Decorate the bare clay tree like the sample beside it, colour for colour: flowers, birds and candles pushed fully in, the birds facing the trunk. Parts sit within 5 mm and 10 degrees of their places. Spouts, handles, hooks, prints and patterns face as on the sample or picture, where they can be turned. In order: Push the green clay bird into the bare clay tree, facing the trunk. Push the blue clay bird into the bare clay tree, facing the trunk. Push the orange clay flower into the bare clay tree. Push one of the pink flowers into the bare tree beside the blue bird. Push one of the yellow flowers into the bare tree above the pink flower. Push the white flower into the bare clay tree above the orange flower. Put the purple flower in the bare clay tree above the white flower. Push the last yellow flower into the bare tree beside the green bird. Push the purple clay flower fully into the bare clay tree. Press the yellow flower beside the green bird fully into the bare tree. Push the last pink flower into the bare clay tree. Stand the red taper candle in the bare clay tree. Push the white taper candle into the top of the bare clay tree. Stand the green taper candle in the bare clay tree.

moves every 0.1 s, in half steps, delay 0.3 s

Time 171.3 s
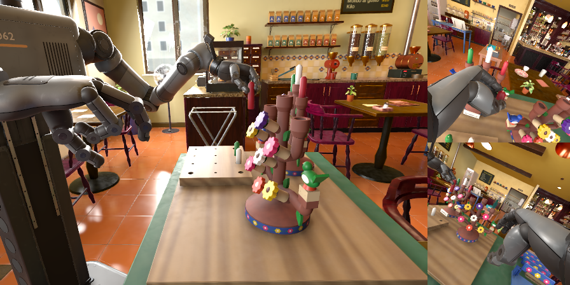C518 R468525329546584530585449513060t517509623i527585625m506585625r487540567e337509304 L530518430530560426407501464011t516469623i524442625m506441624r486458556e433537509

L512458404500476500500
L512462402500478500500e554460398
L511464398500478500500e545454397
L511470398500476500500e535450390
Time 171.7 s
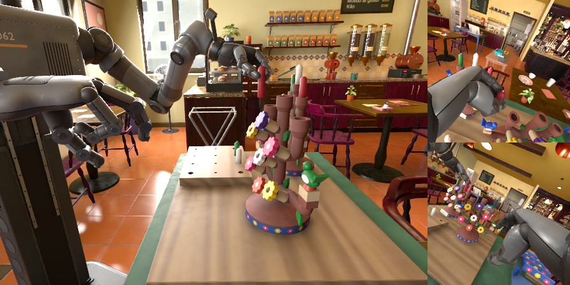C518 R468526329546584530585449514060t517509623i527585625m506585625r487540567e337509304 L534507410543560433415501447011t516469623i524442625m506441624r486458556e449534488

L511478396500476500500e522448389
L513488394500476500500e512444390
L513502396500478500500
L510522406502478500500
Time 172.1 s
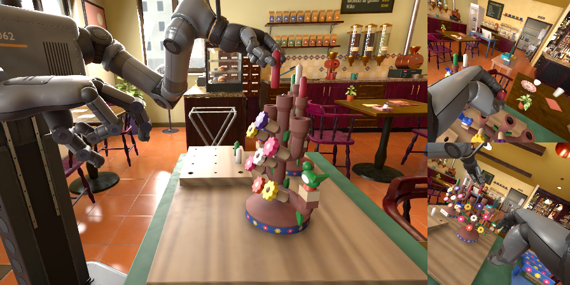C518 R468526329546584530585449514060t517509623i527585625m506585625r487540567e337509304 L537499388555560442427501432011t516469623i524442625m506441624r486458556e460525465

L508538423502480500500
L505542451500486500500
L504540477498490502500
L504526496
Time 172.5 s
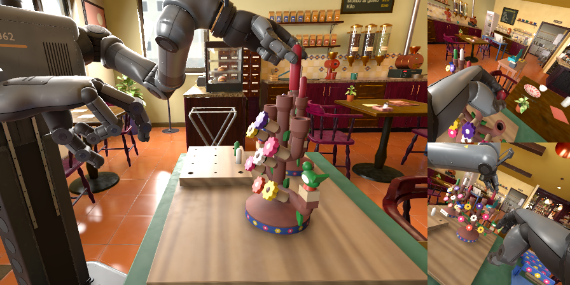C518 R468526329546584530585449513060t517509623i527585625m506585625r487540567e337509304 L540499366565560453440502420011t516469623i524442625m506441624r486458556e460513441

L502510500
L500504502t506468486i498520491r500499500
hold
hold
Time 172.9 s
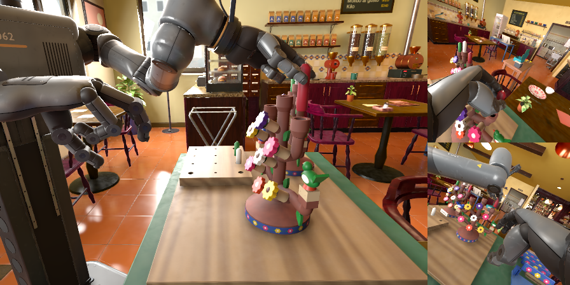C518 R468526329546584530585449513060t517509623i527585625m506585625r487540567e336509304 L541507359568560459447502415011t516469623i524442625m506441624r487458556e456510432

hold
L500508502502500500500
L500516500504500500500
L500518500
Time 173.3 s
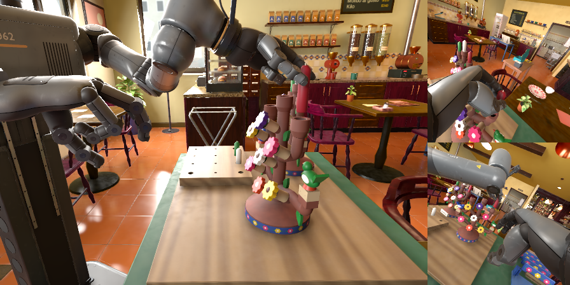C518 R468526329546584530585449514060t517509623i527585625m506585625r487540567e337509304 L541507359568561459447502415011t517469623i524442625m506441624r486457556e456510432

L500518500
L500520500
L502522498
L502528498502500502500
